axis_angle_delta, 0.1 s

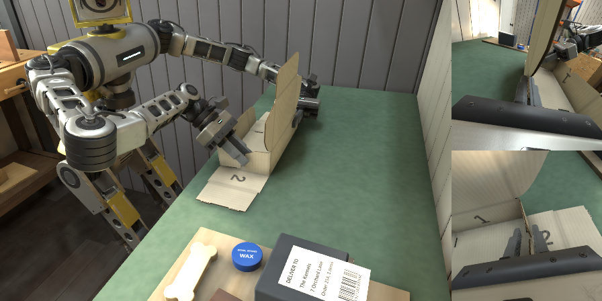R 484 -81 45, 76 0 -64, 0 -100 0, 24. L 546 123 55, 0 -100 -9, -100 0 2, 2. Base. Camera 751 -729 492, -38 77 -52, 91 42 -4

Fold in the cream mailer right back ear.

right position: 0.5 0.0 -0.1; rotation: -0.48 -0.86 -0.17 0.1
left position: 0.0 -0.1 0.0; rotation: -0.34 -0.71 -0.62 0.2; gripper: 0.0
